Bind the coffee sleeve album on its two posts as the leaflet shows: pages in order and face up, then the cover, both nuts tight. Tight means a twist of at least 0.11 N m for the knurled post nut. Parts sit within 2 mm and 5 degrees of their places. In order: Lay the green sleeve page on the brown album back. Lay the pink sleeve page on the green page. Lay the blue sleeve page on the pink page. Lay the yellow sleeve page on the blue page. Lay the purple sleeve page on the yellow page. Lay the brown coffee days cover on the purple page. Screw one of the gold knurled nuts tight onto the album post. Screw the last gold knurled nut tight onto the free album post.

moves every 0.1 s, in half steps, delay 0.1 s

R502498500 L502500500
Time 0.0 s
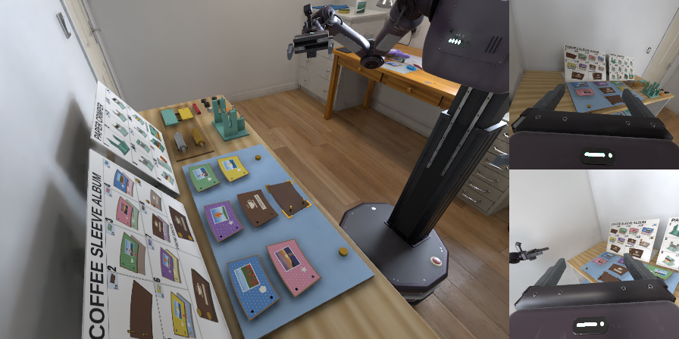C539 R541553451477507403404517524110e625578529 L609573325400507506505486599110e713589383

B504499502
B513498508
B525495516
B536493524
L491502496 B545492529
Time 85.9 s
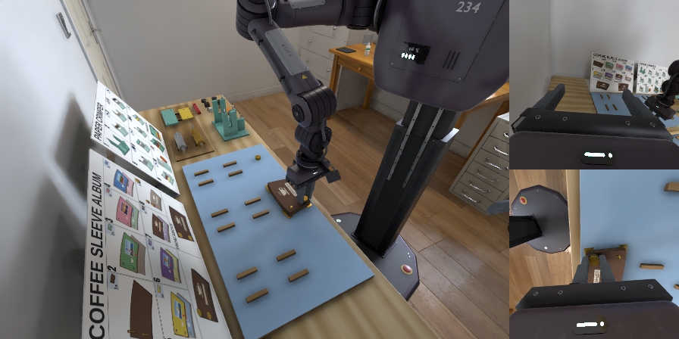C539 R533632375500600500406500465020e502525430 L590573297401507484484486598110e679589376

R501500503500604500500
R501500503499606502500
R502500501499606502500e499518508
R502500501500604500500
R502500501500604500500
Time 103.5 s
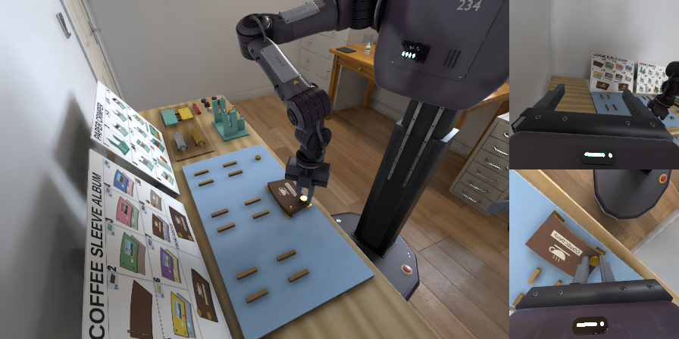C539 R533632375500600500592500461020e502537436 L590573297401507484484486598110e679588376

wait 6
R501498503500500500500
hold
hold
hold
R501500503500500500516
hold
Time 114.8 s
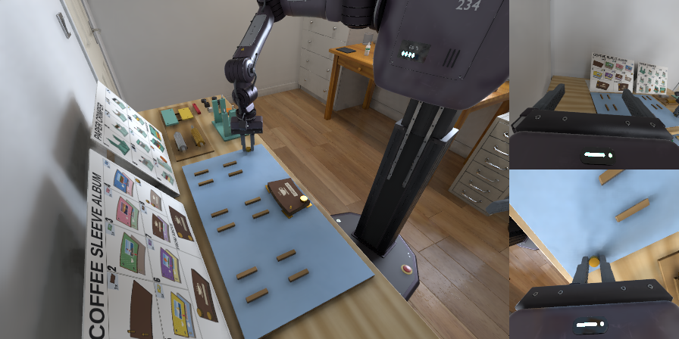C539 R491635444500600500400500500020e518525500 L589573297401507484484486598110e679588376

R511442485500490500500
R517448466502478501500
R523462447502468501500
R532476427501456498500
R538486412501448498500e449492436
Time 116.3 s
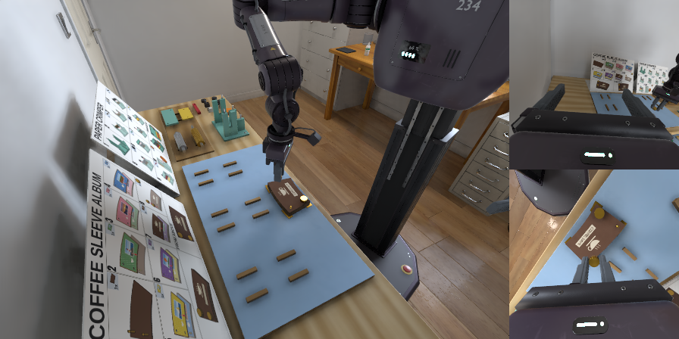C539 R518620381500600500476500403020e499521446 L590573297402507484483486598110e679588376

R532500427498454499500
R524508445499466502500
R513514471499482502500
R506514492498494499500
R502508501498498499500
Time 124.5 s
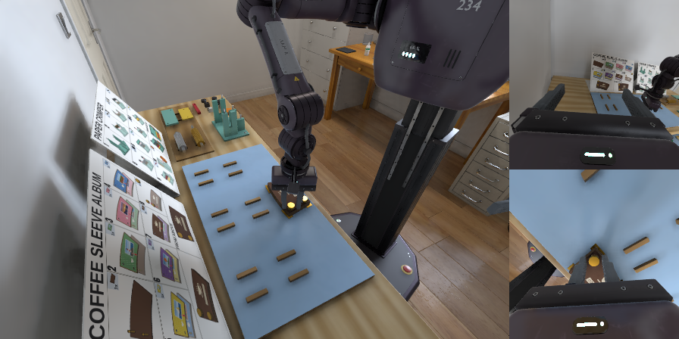C539 R523632369500600500401500488029e504515423 L590573297401507484484486598110e679588376

R499498502500396500500e500502500
R500498500500394500500e500504500
R501498503498394499500e500500500 Le499498497
R501498503498396499500e500502500
R499498502499396502500
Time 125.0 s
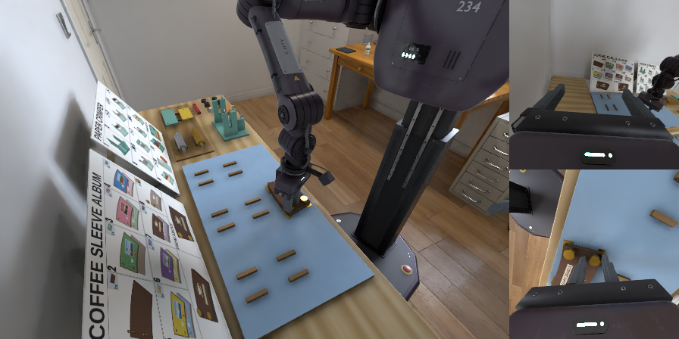C539 R523631369500600500457500410029e504515424 L590573297401507485484486598110e679589376

R501500503500402500500
R502498501500438500500
hold
hold
R499500502500500500485
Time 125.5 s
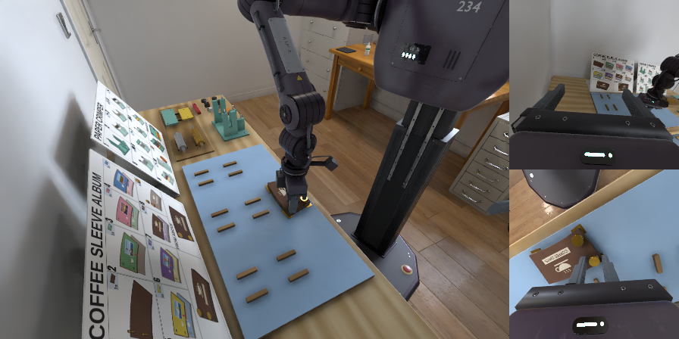C539 R523632368500600500503500400029e505512422 L590573297401507484484486598110e679589376

hold
R501498503
hold
hold
hold
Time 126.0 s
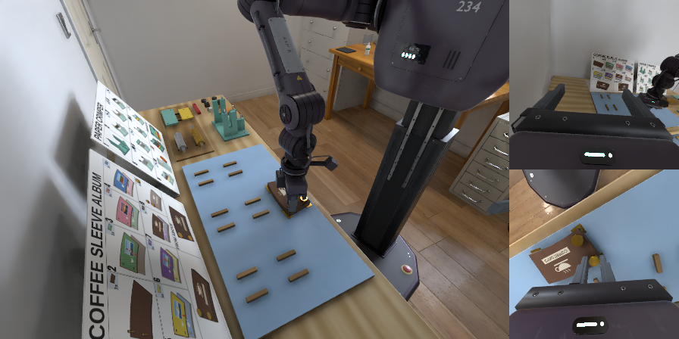C539 R523632369500600500504500400020e505512422 L590573297401507484484486598110e679589376

hold
R501500503500500500492
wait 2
R501500503500546500500
R501500503500590500500
R501500503500604500500
R501500503500606500500
R501500503500606500500
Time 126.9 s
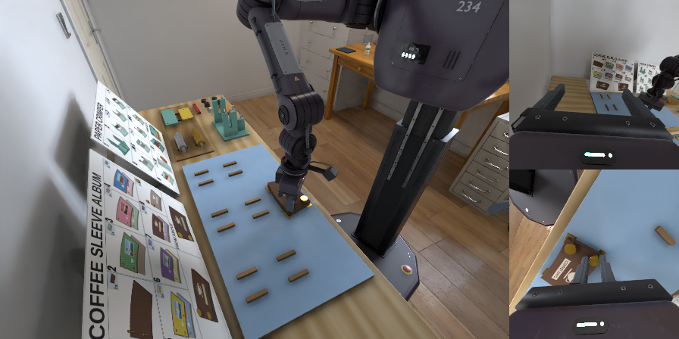C539 R523632369500600500443500418020e503519425 L590573297401507484484486598110e679589376

R501500503498604499500
R501500503500604500500
R501500503500606500500
R501500503500606500500
R501500503500604500500
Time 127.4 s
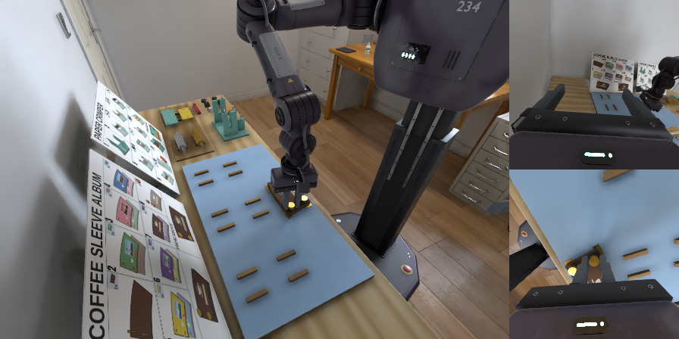C539 R523632369500600500400500504020e502527430 L590573297401507484484486598110e679589376

R502500501500604500500
R502500501500606500500e501524507
R501500503500606500500
R501500503500604500500
R501500503500604500500
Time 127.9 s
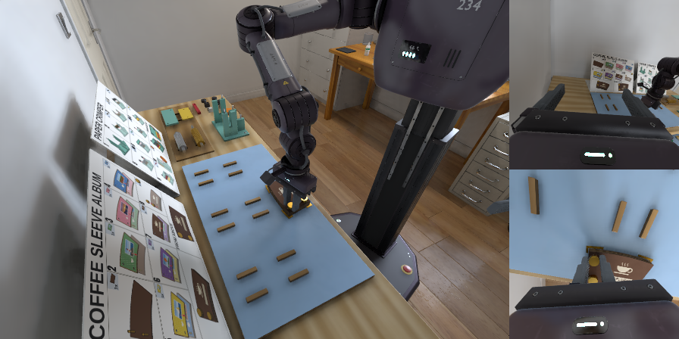C539 R523632369500600500450500587020e502534433 L590573297401507484484486598110e679588376

R501500503500606500500e502518505
R501500503500606500500e501504498
R501500503500604500500e501502498
R502500501500604500500e501502498
R501500503500606500500e501496494
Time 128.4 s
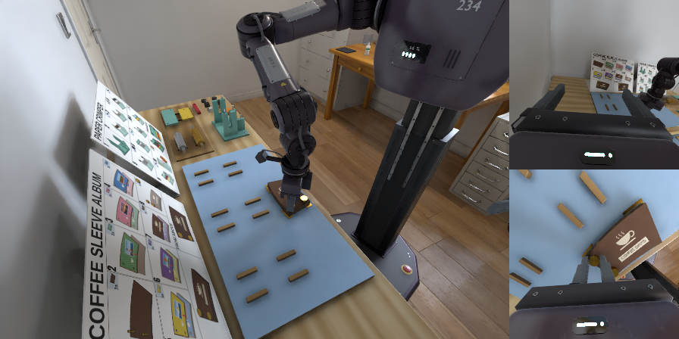C539 R523632369500600500546500589020e502536434 L590573297401507484484486598110e679588376

R501500503500606500500
R502502501500604500500e501508503
R502502501500604500500e501500498
R502502501500606500500e501500498
R502502501500606500500e499500502
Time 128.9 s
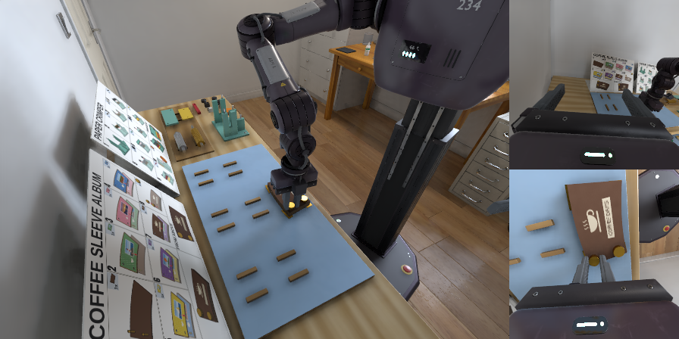C539 R523632369500600500600500508020e502537434 L590573297401507485484486598110e679588376

R501502503498598499514
R501502503500560500509e500508504
R501502503500520500500
hold
hold
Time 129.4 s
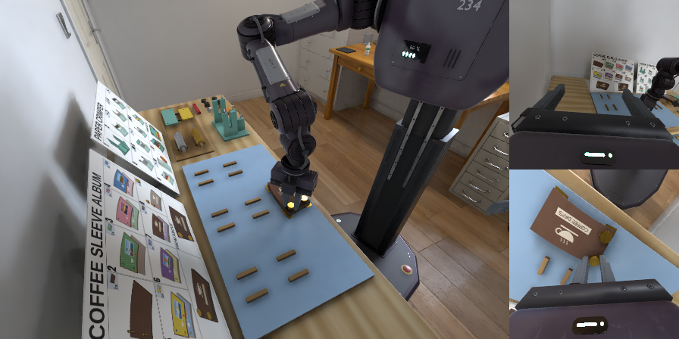C539 R523632369500600500588500453032e502538434 L590573297401507484484486598110e679588376

hold
R502498501500492500500
R502498501500456500500
R500498500500416500500e498478490
R499498502500398500500
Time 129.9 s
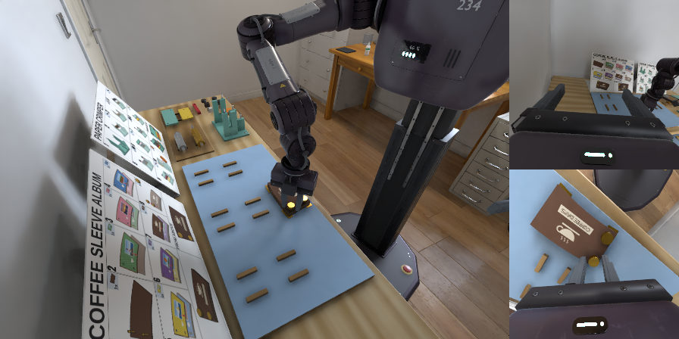C539 R523632369500600500597500475029e502535433 L590573297401507484484486598110e679588376

R501498503500394500500
R502498501498394499500e500478491
R502498501498396499500
R499498502500396500500
R501498503500394500500e502470481
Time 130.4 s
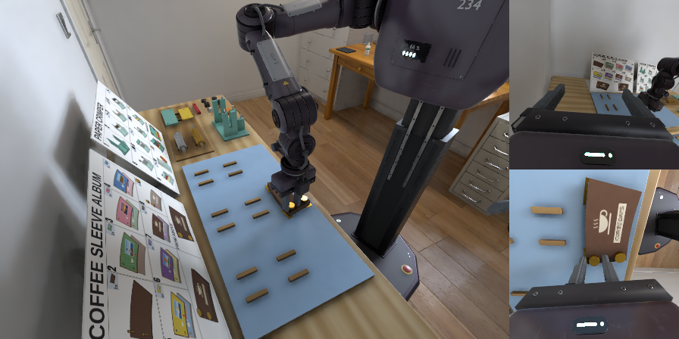C539 R523632369500600500573500568029e502529431 L590573297401507484484486598110e679588376

R502498501500394500500
R501498503499396502500
R499498502497396501500
R501498503500394500500e505474485
R501498503500394500500
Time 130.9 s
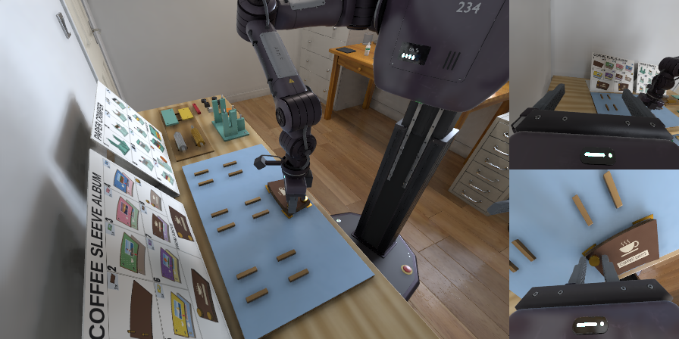C539 R523632369500600500482500598029e503522427 L590573297401507484484486598110e679589376

R501500503500396500500e509468480
R501500503500396500500 Le499496497
R500498500500396500500e506484487
R499498502498396499500e501496498
R500500504498394499500e498504504
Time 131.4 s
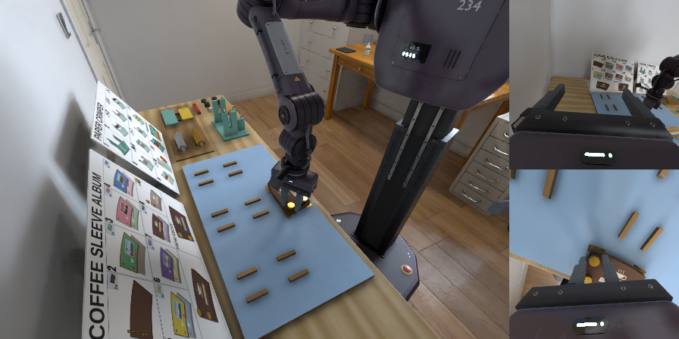C539 R523632368500600500407500537029e504515423 L590573297401507484484486598110e679588376

R501498503500394500500e501500498
R501498503500394500500e501504498
R502498501500396500500e500502500
R501498503500396500500e502500496
R501498503500394500500e500504500
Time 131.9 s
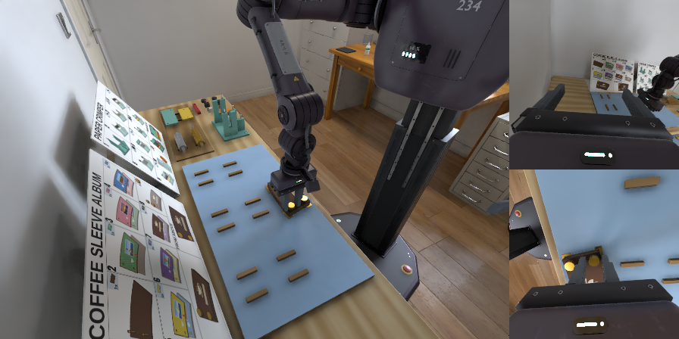C539 R523632369500600500419500441029e504515423 L590574297401507484484486598110e679589376

R499498502498394499500
R501500503500396500500
R500498500499402502500
R501500503500440500500
R501498503500480500500
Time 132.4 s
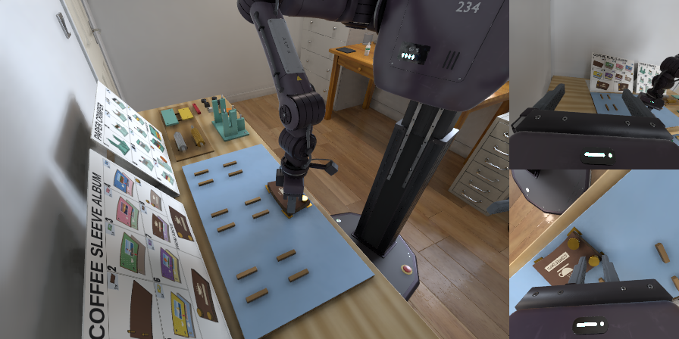C539 R523632368500600500500500400029e506511421 L590573297401507484484486598110e679589376

hold
R499498502500500500485
hold
hold
hold
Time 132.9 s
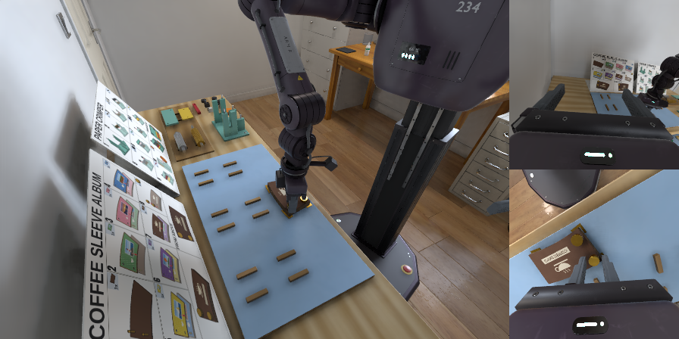C539 R523632369500600500504500400026e506511421 L590573297401507484484486598110e679589376

hold
R501500503
R501500503498500499493
hold
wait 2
R501500503500546500500
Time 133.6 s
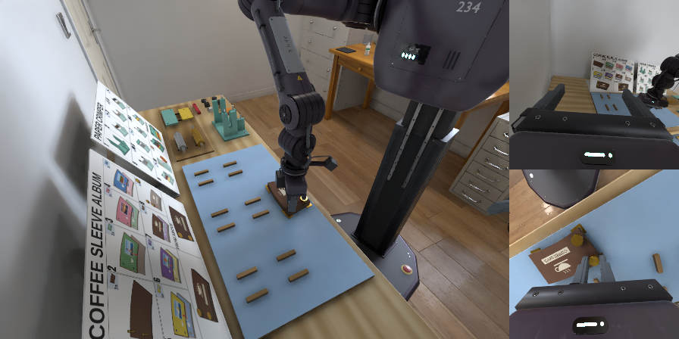C539 R523632368500600500503500400020e506511421 L590573297401507484484486598110e679589376

R501500503500590500500
R501500503500604500500
R501500503500604500500
R501500503500606500500
R501500503500606500500
